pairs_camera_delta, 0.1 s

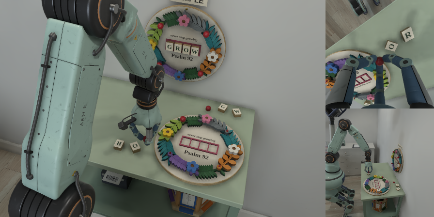R -53 95 994, -5 74 68, -22 -67 71, 16, tips 0 -16 146, 14 8 146, -14 8 146. Base. Camera 812, 4 -74 -67

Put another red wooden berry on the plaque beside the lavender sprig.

position x=+52 y=+17 z=-9 rotation rx=-0.3 ry=+0.4 rz=-0.4 grip=-15 thumb thumb_x=+0 thumb_y=+9 thumb_z=-4 index index_x=-11 index_y=-6 index_z=-6 middle middle_x=+12 middle_y=-6 middle_z=-7 | base forward=+0 left=+0 turn_left=+0.0
